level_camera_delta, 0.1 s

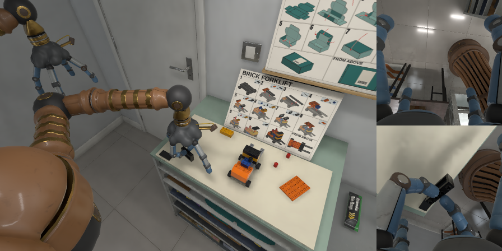R -61 644 477, 0 100 0, -75 0 -66, 9, tips 0 -14 162, 126 0 171, 0 15 162, -126 0 172. L -551 413 689, 0 100 0, 96 0 29, 195, tips 0 110 179, 110 0 179, 0 -110 179, -110 0 179. Base. Camera 748, -6 71 70, 100 9 0

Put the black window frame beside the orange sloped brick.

R546476494500509501491t500502499i501500500m500497498r500500500 L500500500500500500500 B500500500
